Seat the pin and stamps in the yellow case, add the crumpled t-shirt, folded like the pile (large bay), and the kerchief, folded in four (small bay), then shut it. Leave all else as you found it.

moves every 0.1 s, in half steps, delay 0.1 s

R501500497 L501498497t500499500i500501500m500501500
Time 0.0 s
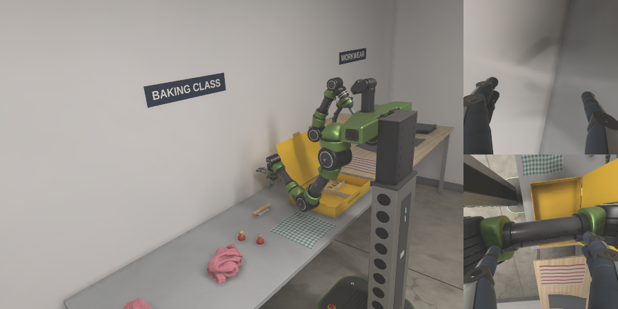C518 R661621711500600500433501574126t500425646i512574647m488574647e629645746 L536717747461554574546581465126t500575645i512426647m488426647e587715647

L492500477496498501500t500491500i500509500m500509500
L478500444491496505500t500488500i500512500m500512500
L465502415488492509500t500489500i500511500m500511500
L458504402486492509500t500489500i500511500m500511500
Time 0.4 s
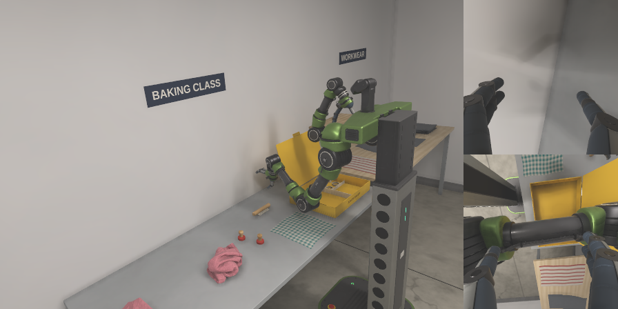C518 R661621711500600499433501574126t500425646i512574647m488574647e629645746 L532718740458556571545581463109t500564646i512438647m488438647e587716644

L458506400484492510500t500489500i500511500m500511500
R501498497 L465506421488494509500t500489500i500511500m500511500
Lt500489500i500511500m500511500
Lt500498500i500499500m500499500
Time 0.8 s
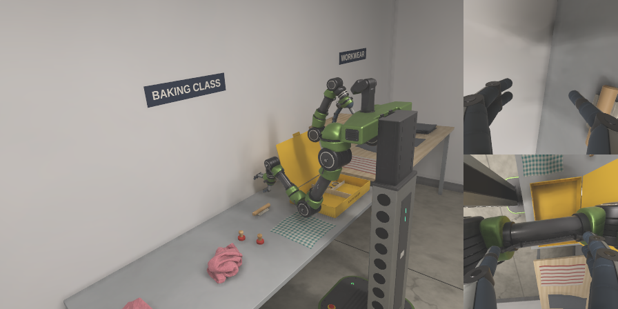C518 R661621711500600499433501574126t500425646i512574647m488574647e629645746 L526719726452559566543581459083t500551646i512451647m488451647e587719638

L499498496t500493500i500505500m500505500
Lt500497500
L501498497t500496500i500504500m500504500
Lt500500499i500500499m500500499
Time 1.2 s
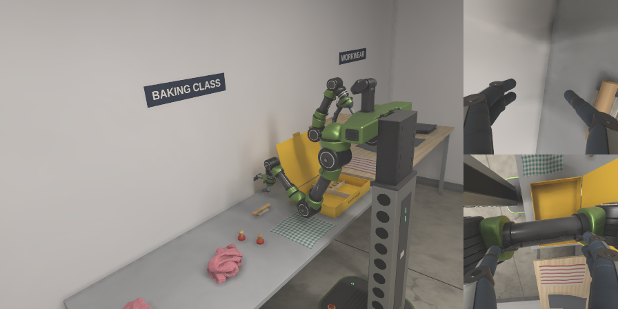C518 R661621711500600499433501574126t500425646i512574647m488574647e629645746 L526719726452559565543581459074t500546646i512454647m488454647e587719638

Lt500490499i500507500m500507500
Lt500498500i500503500m500503500
L504498499t500492500i500507500m500507500
Lt500503500i500499500m500499500
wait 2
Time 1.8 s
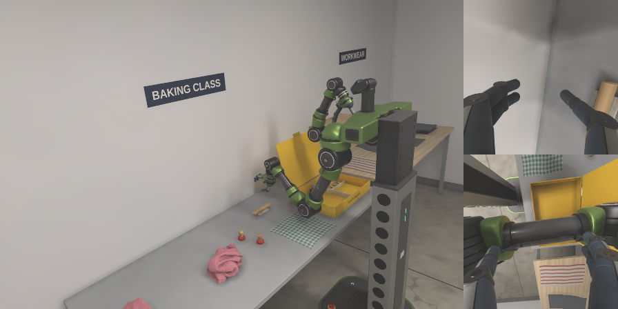C518 R661621711500600499433501574126t500425646i512574647m488574647e629645746 L526719726452559565543581459063t500540645i512460647m488460647e587719638

hold
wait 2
R501496497 L501500497
R501494497e500498500 Le501494497
R501488497
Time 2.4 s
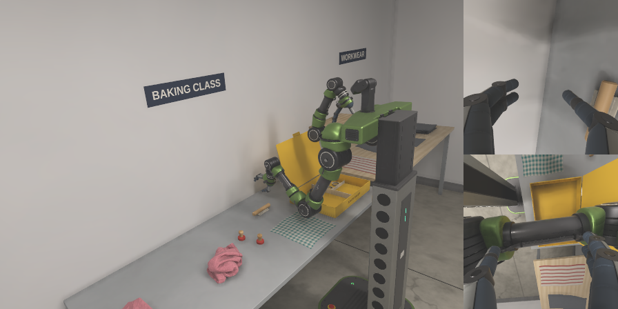C518 R661620711500600499433501574126t500425646i512574647m488574647e629645746 L526719725452559565543581459069t500543645i512457647m488457647e588719637

R503484497e500488500 Le504486494
R503478497e500482500 Le505482492
R501474497e500478500 Le507476491
R501470497e500474500 Le509476488
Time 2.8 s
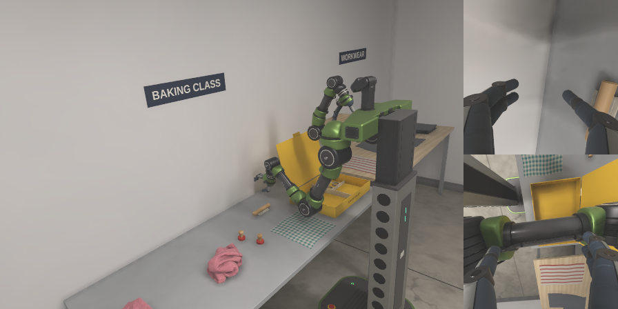C518 R661617711500600499433501574126t500425646i512574647m488574647e629641746 L526719725452559565543581459069t500544645i512457647m488457647e589716636

R501466497e500470500 Le509472488
R501460497e500466500 Le509468488
R501458497e500462500 Le510464486
R501454497e500458500 Le510462486
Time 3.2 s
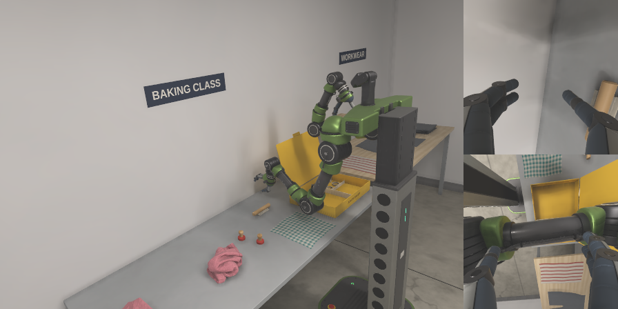C518 R661611711500600499433501574126t500425646i512574647m488574647e629637746 L526719725452559565543581459069t500544645i512457647m488457647e590712634

R503452497e500456500 Le510460486
R503450497e500454500 Le510458486
R502448499e500452500 Le510456486
R502446499e500450500 Le509454488
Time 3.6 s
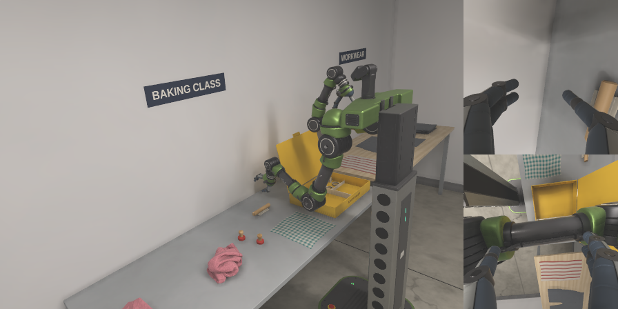C518 R661602711500600499433501574126t500425646i512574647m488574647e629626746 L526719725452559565543581459069t500544645i512457647m488457647e592704631

R501444497e500448500 Le509454488
R501442497e500446500 Le509454488
R501442497e500446500 L501500497e507454491
R501442497e500446500 Le505454492
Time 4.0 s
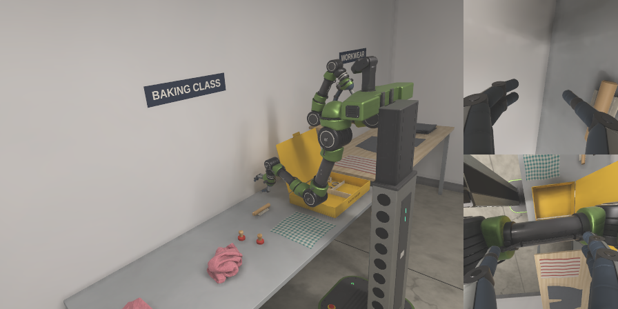C518 R661592711500600499433501574126t500425646i512574647m488574647e629616746 L526719725452559565543581459069t500544645i512457647m488457647e594696629

R503448497e500452500 Le506454494
R503448497e500452500 Le506452494
R501450497e500454500 Le504450494
R501448497e500452500 Le504450494
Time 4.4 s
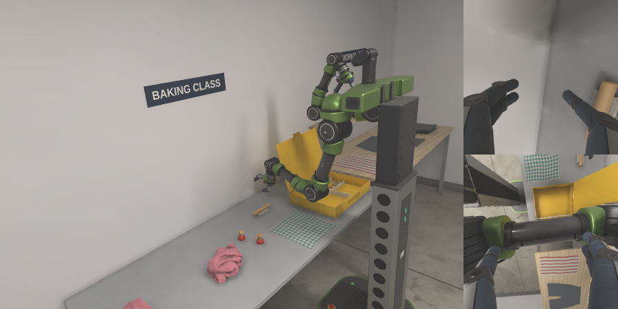C518 R661584711500600499433501574126t500425646i512574647m488574647e629609746 L526719725452559565543581459069t500544645i512457647m488457647e595690627

R501450497e500456500 Le503450497
R503452497e502458499 Le501450497
R501456497e502460499 Le502450499
R501460497e502464499 Le500450500
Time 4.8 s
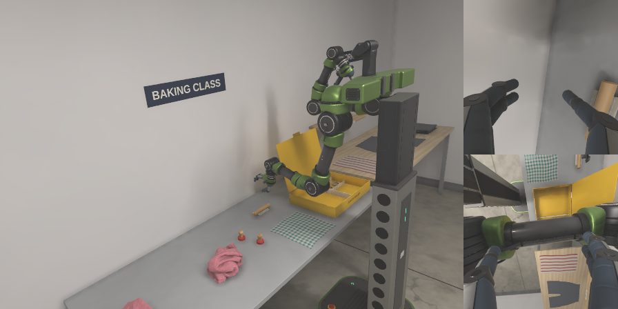C518 R661574711500600499433501574126t500425646i512574647m488574647e629598746 L526719725452559565543581459069t500544645i512457647m488457647e596679626

R501464497e502468499 Le500456500
R503468497e502472499 Le499464503
R503472497e500476500 L501496497e499472503
R502476499e500480500 Le499476503
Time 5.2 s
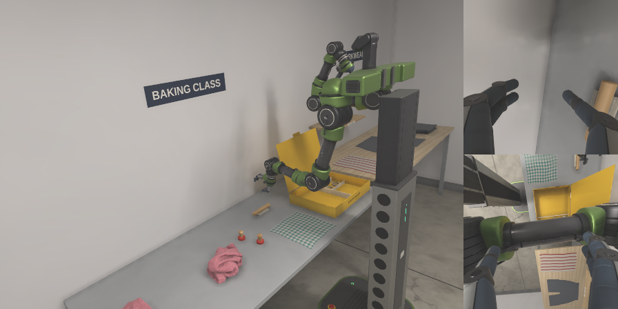C518 R661569711500600499433501574126t500425646i512574647m488574647e629594746 L526719725452559565543581459069t500544645i512457647m488457647e596673626

R502480499
R501486497e500490500 Le499486503
hold
hold
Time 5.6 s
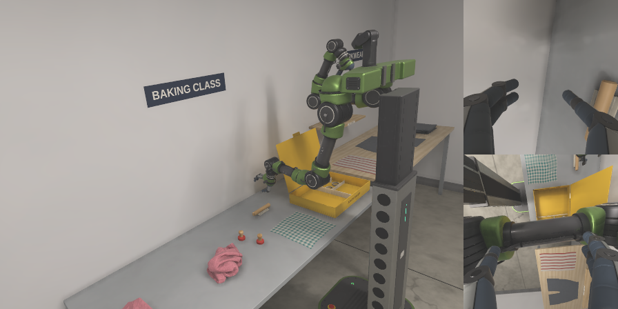C518 R661566711500600499433501574126t500425646i512574647m488574647e629590746 L526719725452559565543581459069t500544645i512457647m488457647e596670626

hold
hold
L503506484489498493500
L504516469478498487500
L502524459470498481500
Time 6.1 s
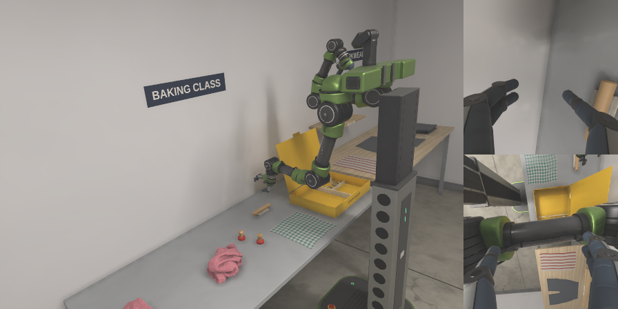C518 R661566711500600499433501574126t500425646i512574647m488574647e629590745 L526719725452560564543580458069t500544645i512457647m488457647e596670626

L501528457467498478500
L500528458467498478500
L501528455467498478500
L501528457467498478500
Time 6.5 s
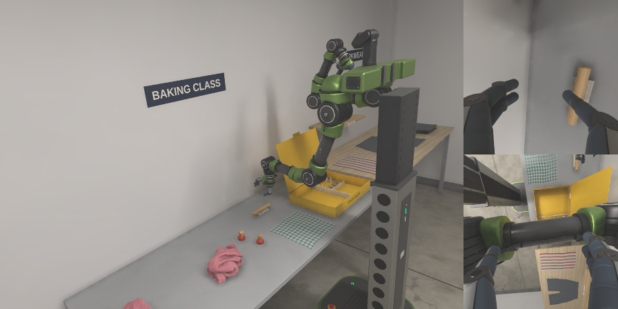C518 R661566711500600499433501574126t500425646i512574647m488574647e629590745 L526725717461578549554562443069t500544645i512457647m488457647e591667631

R503498497 L501526457467500478500
L501528457467500478500
L502526459469498479500
L502518470478498487500
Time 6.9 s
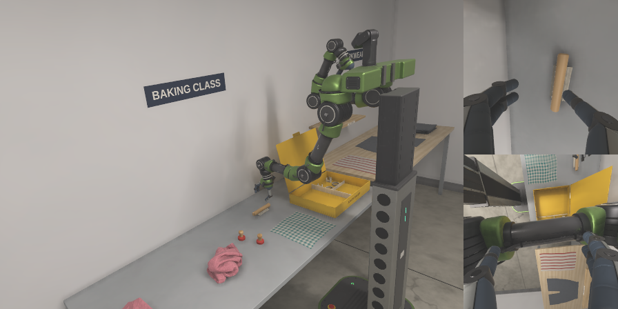C518 R661566711500600499433501574126t500425646i512574647m488574647e629590746 L527731709472591532561542433069t500544645i512457647m488457647e585664636

hold
L502500493497500497500
hold
hold
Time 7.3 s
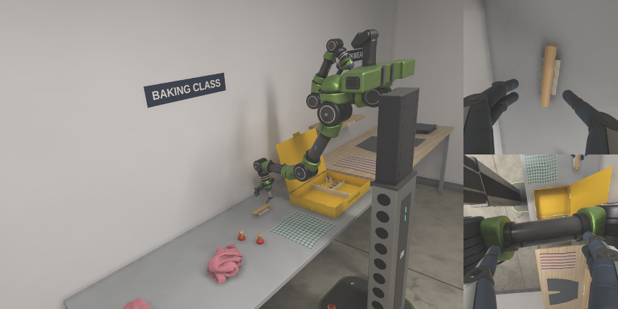C518 R661566711500600499433501574126t500425646i512574647m488574647e629590746 L527733706477594525563534431069t500544645i512457647m488457647e584663638

hold
R502510499e500514500 L500508500e498506505
R502526499e500530500 L500526500e497524503
R502542499e500548500 L502542499e497542503
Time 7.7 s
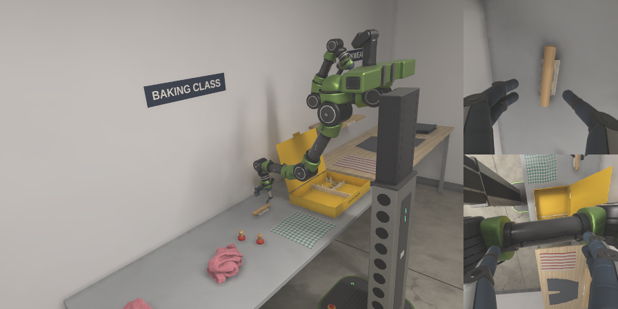C518 R661567711500600500433501574126t500425646i512574647m488574647e629592746 L527733706477594525564534431069t500544645i512457647m488457647e583664638

R501548497e500554500 L502548499e499550503
R501544497e500548500 L501542497e499544503
R503528497 L501528497e499528503
R503512497
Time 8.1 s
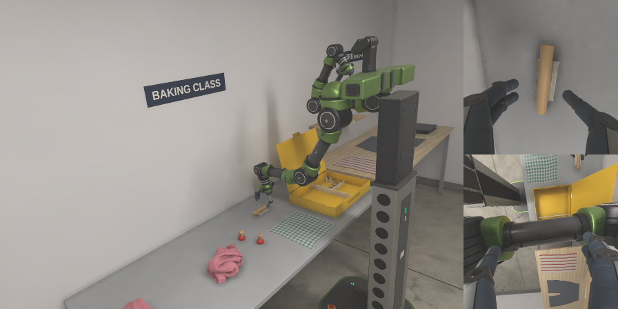C518 R661575711500600499433501574126t500425646i512574647m488574647e629600746 L527742706477594525564534431069t500544645i512457647m488457647e584672638

hold
hold
hold
hold
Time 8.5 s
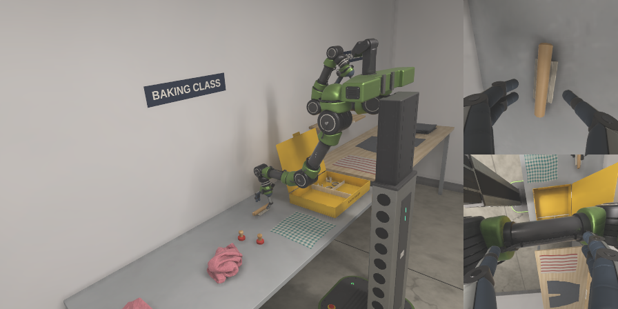C518 R661576711500600499433501574126t500425646i512574647m488574647e629600746 L527743706477594525564534431069t500544645i512457647m488457647e584673638

L495508504494498496500t500498500i500502500m500502500
L489518506490498491500t500490500i500510500m500510500
L486524509487498488500t500497500i500502500m500502500
L486526507487498488500t500489499i500508499m500508499
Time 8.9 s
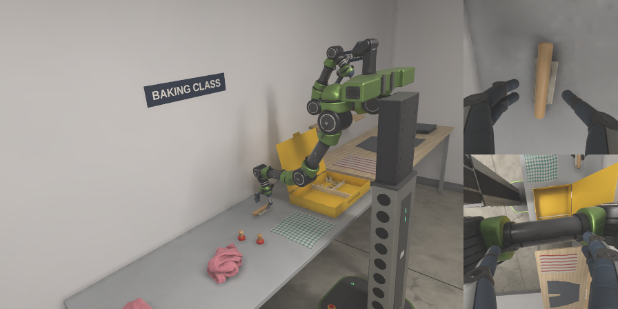C518 R661576711500600499433501574126t500425646i512574647m488574647e629600746 L526744706479595523565531430064t500541645i512460647m488460647e581671640

L491522505488498491500t500495500i500505500m500505500
L496518501492498495500t500495500
L499516498494498496500t500497500
L501514497496500495500t500488498i500509499m500509499
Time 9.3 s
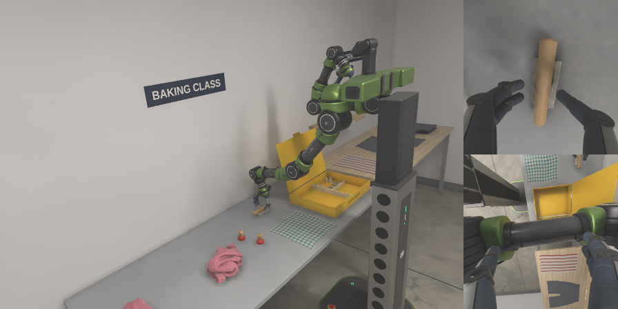C518 R661576711500600499433501574126t500425646i512574647m488574647e629600746 L524749708485598515567521429049t500532645i512467647m488467647e574663649

L501516497496500495500t500497500i500503500m500503500
L500516500497500497500t500503501i500501500m500501500
Li500498500m500498500
Li500498500m500498500
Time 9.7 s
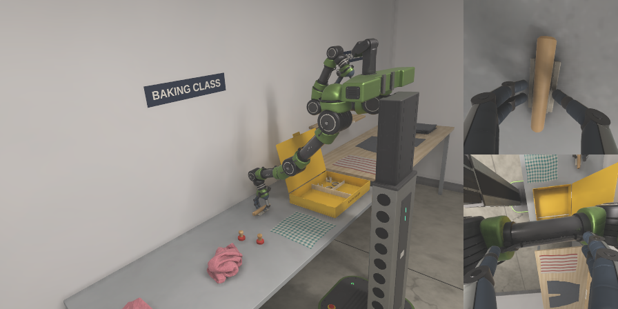C518 R661576711500600499433501574126t500425646i512574647m488574647e629600746 L524752708487598513568518429042t500530645i512471646m488471646e570658653

hold
hold
hold
L503498497
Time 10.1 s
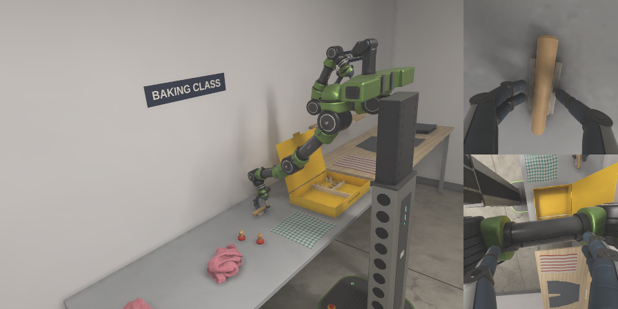C518 R661576711500600499433501574126t500425646i512574647m488574647e629600746 L524753708487598513568518429046t500532646i512469646m488469646e570658653

hold
L503498497
hold
hold
hold
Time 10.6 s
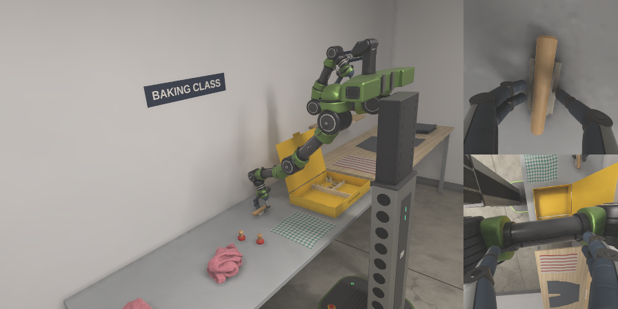C518 R661576711500600499433501574126t500425646i512574647m488574647e629600746 L524753708487598513568518429046t500532646i512469646m488469646e570658653

Lt500495500i500504500m500504500
Li500505500m500505500
Lt500494500
Lt500494500i500505500m500505500
Lt500494500i500505500m500505500
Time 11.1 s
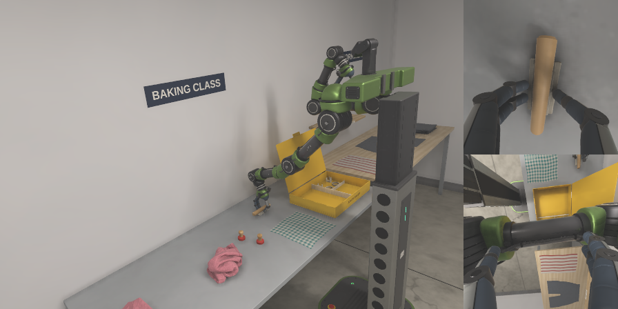C518 R661576711500600499433501574126t500425646i512574647m488574647e629600746 L524753708487598513568518429034t500525646i512474646m488474646e570658653

Lt500494500i500505500m500505500
Lt500499499i500505500m500505500
Lt500500499i500504500m500504500
Li500505500m500505500
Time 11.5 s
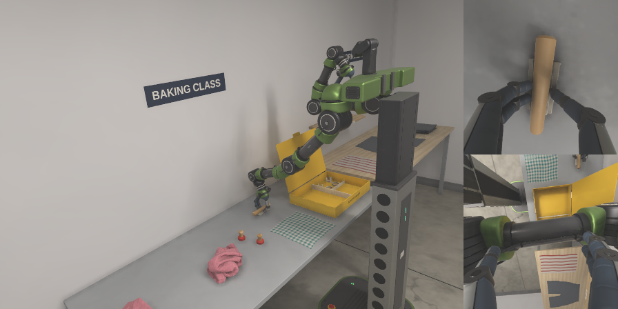C518 R661576711500600499433501574126t500425646i512574647m488574647e629600746 L524753707487598513568518429028t500525646i512480646m488480646e570658653

Li500505500m500505500
Li500501500m500501500
Lt500492498i500503499m500503499
Lt500484494i500509496m500509496
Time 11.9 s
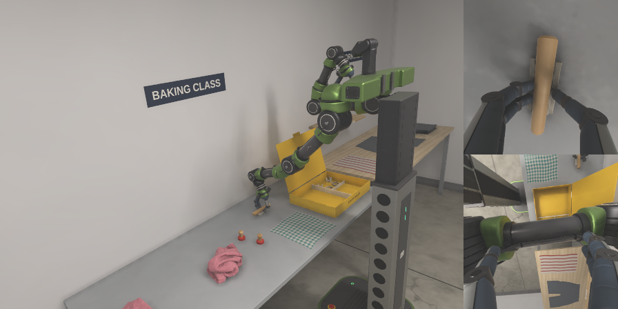C518 R661576711500600499433501574126t500425646i512574647m488574647e629600746 L524753708487598513568518429027t500525646i512481647m488481647e570658653

Lt500476490i500516493m500516493
Lt500476490i500517493m500517493
Li500517494m500517494
Lt500481493
hold
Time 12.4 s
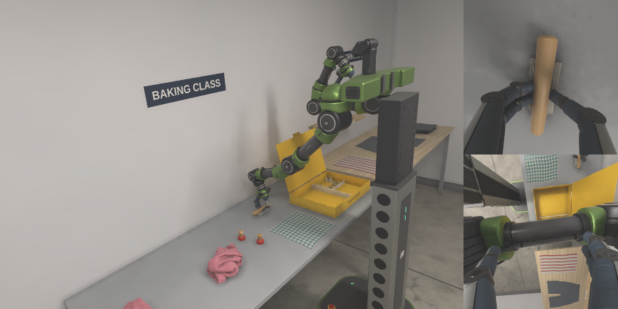C518 R661576711500600499433501574126t500425646i512574647m488574647e629600746 L524753708487598513568518429020t500520643i512483646m488483646e570658653

hold
L503488497503500501500
L504478494506500504500
L504470494507500508500
L506470494509500507500
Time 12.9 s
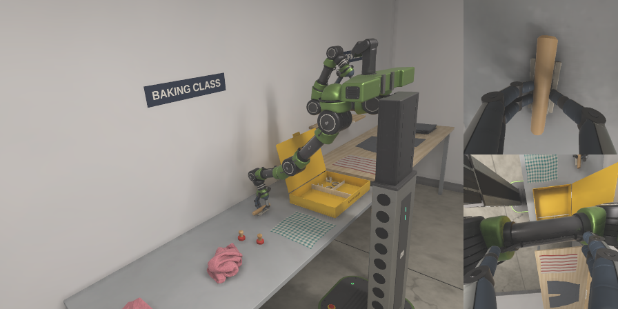C518 R661576711500600499433501574126t500425646i512574647m488574647e629600746 L524751707486598514568520429020t500520644i512483646m488483646e574663649

L507468495509500507500
L508468493510500509500
L523462487511500513500
L544456480516500515500
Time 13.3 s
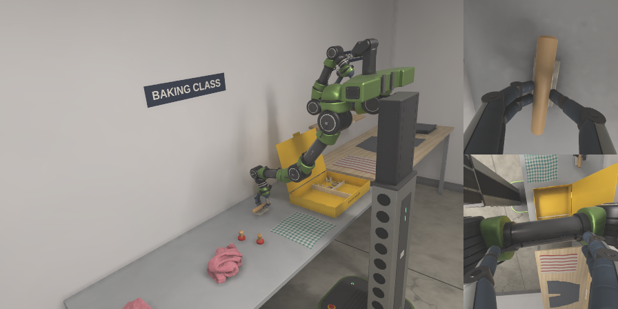C518 R661576711500600499433501574126t500425646i512574647m488574647e629600746 L525745707481596520567527431020t500520644i512483646m488483646e580670642

L559450476519500517500
L564448472519500518500
L564446472519500518500
L566450476519500518500
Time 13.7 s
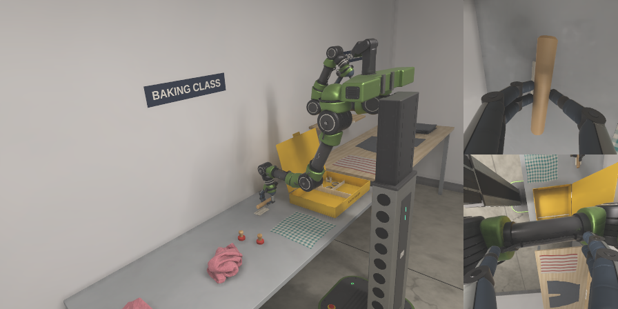C518 R661576711500600499433501574126t500425646i512574647m488574647e629600746 L534737703471591530563541434020t500520644i512483646m488483646e594679627

L574460488516500515500
L585474499512500510500
L592482507509502507500
L595486510509502507500
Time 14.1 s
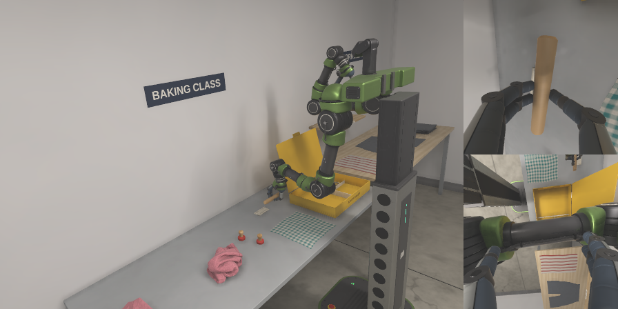C518 R661576711500600499433501574126t500425646i512574647m488574647e629600746 L547730702463585538559553439020t500520644i512483646m488483646e604682617

L595486510509500507500
L595486510509500507500
L595486510509500507500
L589486510509500507500
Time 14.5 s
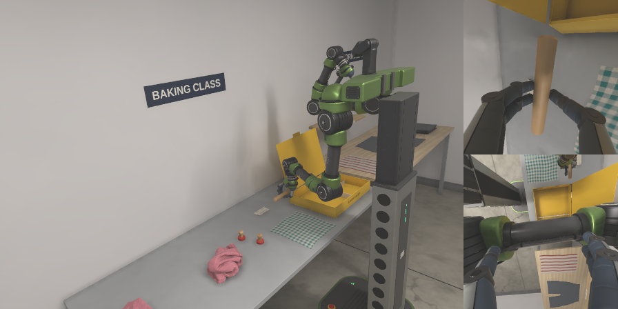C518 R661576711500600499433501574126t500425646i512574647m488574647e629600746 L564728704459581542556558441020t500520644i512483646m488483646e609683610

L562490507
L532494501
hold
hold
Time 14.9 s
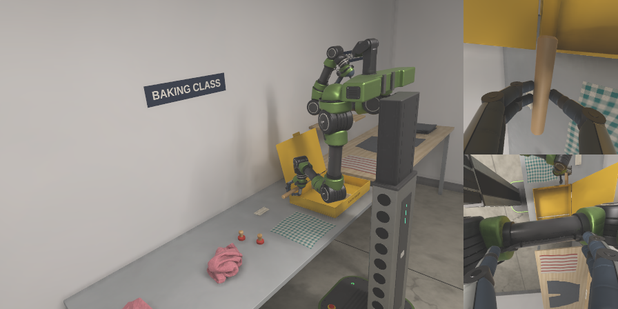C518 R661576711500600499433501574126t500425646i512574647m488574647e629600746 L574726705457579544554562443020t500520644i512483646m488483646e611684608

hold
hold
hold
L500498500
L498500501
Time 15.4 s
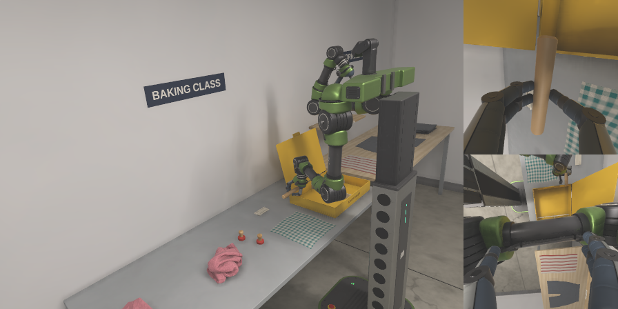C518 R661576711500600499433501574126t500425646i512574647m488574647e629600746 L574726705457579544555562443020t500520644i512483646m488483646e611684608

hold
hold
hold
hold
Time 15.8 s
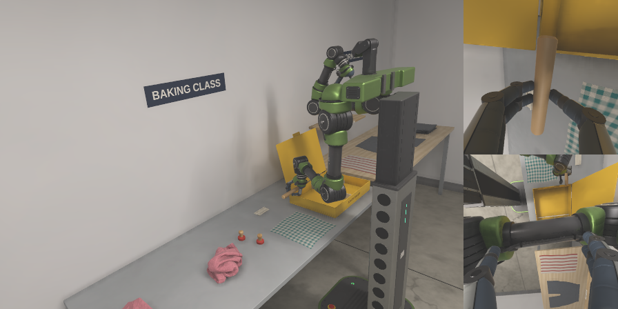C518 R661576711500600499433501574126t500425646i512574647m488574647e629600746 L573727706457579544555562443020t500520644i512483646m488483646e611684608

B500497500
B500487500
B500474500
B500461501
B500451501
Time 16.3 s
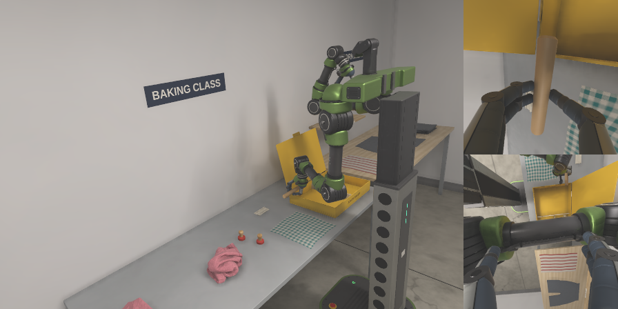C518 R663576713501600500433501574126t500425646i512574647m488574647e633600749 L576727708458579545555562444020t500520644i512483646m488483646e615684612

B500445500
B500444500
B500447500
B500454501
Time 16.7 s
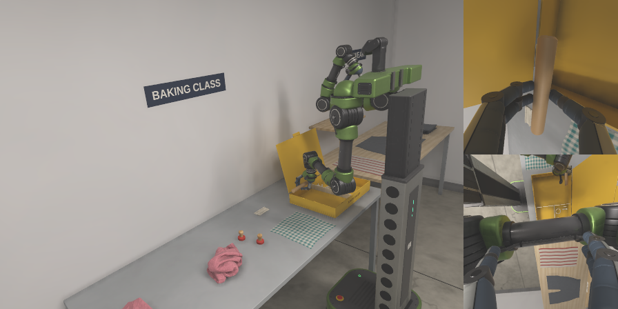C518 R683576731500600499433501574126t500425646i512574647m488574647e650600765 L595726725457579544554562443020t500520644i512483646m488483646e631684627

B500464501
B500476500
B500490500
L498498494
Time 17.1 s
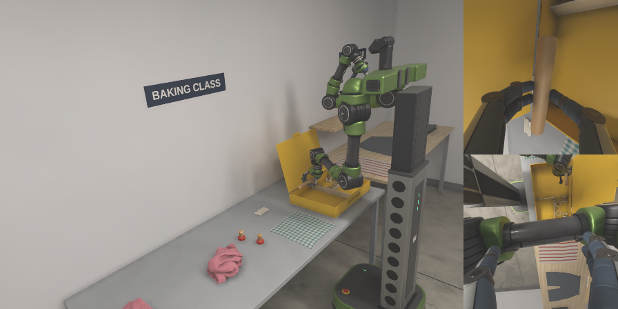C518 R695576742500600499433501574126t500425646i512574647m488574647e661600775 L607727736457579544555562443020t500520644i512483646m488483646e644684638

hold
hold
hold
Lt500482494i500517493m500517493
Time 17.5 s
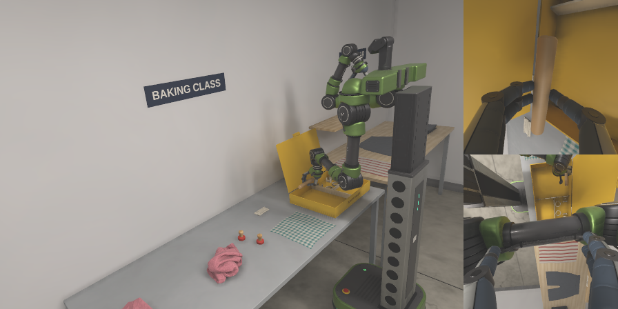C518 R693576740501600500433501574126t500425646i512574647m488574647e661600775 L606727734457579544555562444020t500520644i512483646m488483646e644684638

hold
hold
hold
hold
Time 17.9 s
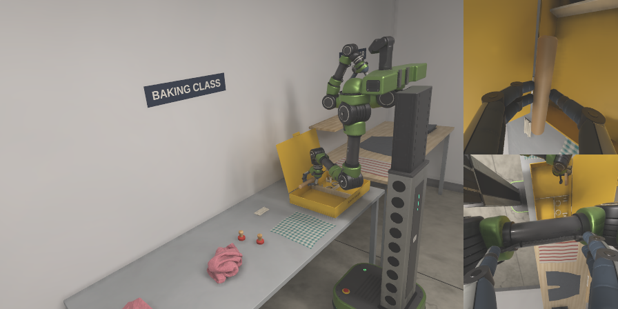C518 R694576742500600499433501574126t500425646i512574647m488574647e662600776 L607726736457579544555562443020t500520644i512484646m488483646e644684638

hold
hold
Lt500481492
L514498510
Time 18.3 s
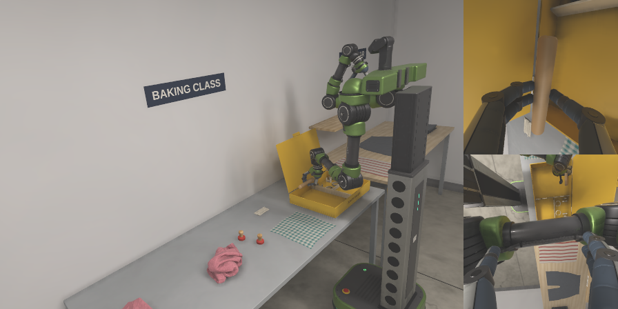C518 R694576741500600499433501574126t500425646i512574647m488574647e661600776 L606726735457579544555562443020t500520644i512484646m488483646e644684638

L539500533
L561500552
L574500565499500498500
L580502567
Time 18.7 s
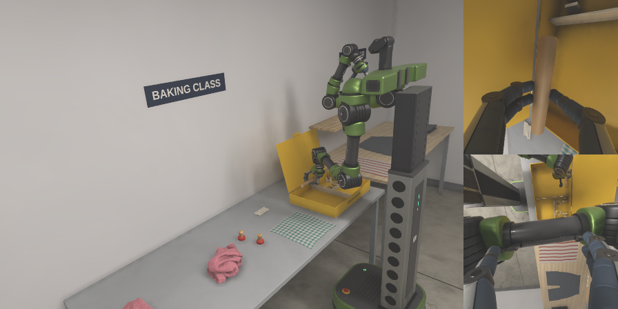C518 R694576741500600499433501574126t500425646i512574647m488574647e661600776 L613727741457579544555562443020t500520644i512484646m488483646e643683644

L580502569
L580502569499502498500
L580500569
L580500567
